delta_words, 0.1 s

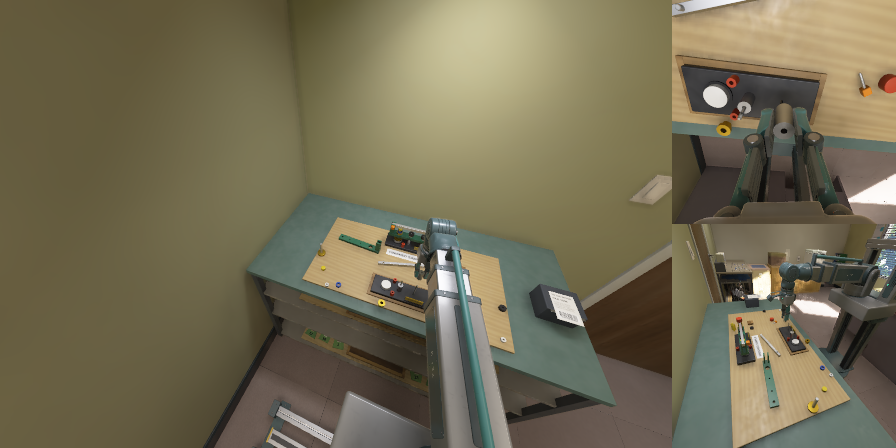R 317 705 481, 0 100 0, 98 0 -21, 19. Base. Camera 844, 0 69 73, 100 0 0

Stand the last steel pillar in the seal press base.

R left 11 down 4 near 23 tipaway 0 close 19 B500500500
